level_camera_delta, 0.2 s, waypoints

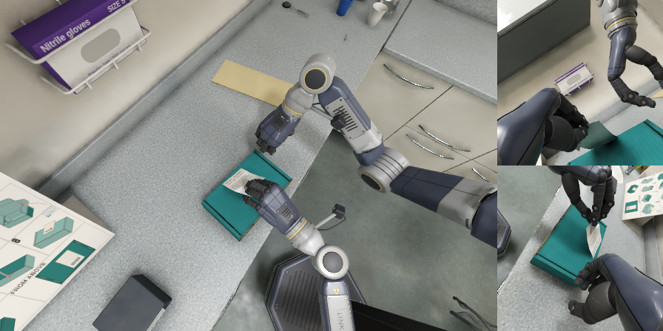R 120 562 318, 13 97 21, -72 24 -65, 25, tips 15 27 125, 21 67 126, 4 66 125, -12 68 122, -27 70 109. L 52 539 183, -53 61 59, 45 79 -41, 0, tips 14 -41 123, 21 -49 125, 2 -51 125, -11 -43 119, -28 -49 109. Base. Camera 694, 6 91 40, 100 -6 0

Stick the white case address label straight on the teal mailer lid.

R499500500500500500501t500500500i500500500m500500500l500500500 L495481504496500496501t508466480i497528483m504514491r500500500l500500500 B500500500
